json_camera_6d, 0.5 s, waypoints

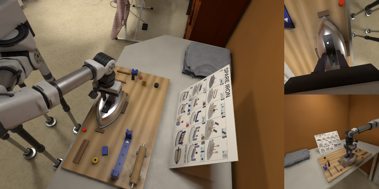R -152 23 786, -8 60 80, -96 -26 10, 34. Base. Camera 752, 7 -59 -80
{"arm": {"position": [-0.152, 0.023, 0.786], "rotation": [-0.263, 0.760, -0.594, -0.962, -0.256, 0.099], "gripper": 0.034}, "base": [0.000, 0.000, 0.000]}

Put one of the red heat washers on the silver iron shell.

{"arm": {"position": [-0.151, -0.039, 0.765], "rotation": [0.300, 0.774, -0.558, -0.951, 0.197, -0.238], "gripper": 0.034}, "base": [0.000, 0.000, 0.000]}
